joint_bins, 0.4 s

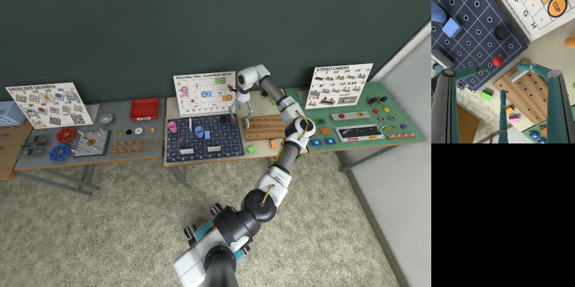R joints 92 76 -81 72 -92 98 -82, 513 -562 171, 0 1 -100, -21 -98 -1, 80, tips 0 -46 199, 40 23 199, -40 23 199. Torso joints 345. Base. Head -36 62. Camera 64 -49 1031, 38 -27 -89, -59 -81 0

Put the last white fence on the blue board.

110 133 125 104 130 109 141 116 128 128 128 128 128 128 128 128 128 128 128 128 128 128 128
